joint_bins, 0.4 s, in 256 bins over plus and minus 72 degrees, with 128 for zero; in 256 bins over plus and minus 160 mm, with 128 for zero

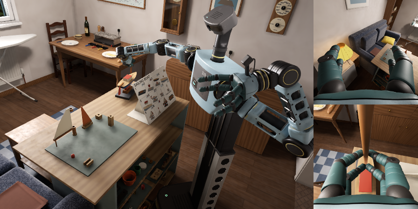R joints 74 74 -89 58 -133 94 22, 354 -738 242, -42 -63 -65, -84 55 1, 7, tips 19 -11 131, 19 12 131, -19 6 129, -19 -6 129. L joints 116 127 -51 134 -65 72 -79, 306 407 618, 94 -10 -33, -9 -100 2, 112, tips 19 66 131, 19 -66 131, -19 -66 131, -19 66 131. Torso joints 900. Base. Camera 620 893 924, -26 -80 -54, -96 25 8

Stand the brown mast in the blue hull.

126 126 128 125 129 126 128 0 128 126 129 128 132 130 128 132 130 128 124 130 128 128 128 128 128 128 128 255 128 128 128 128 128 128 128 128 128 128 128 128 128 128 128 128
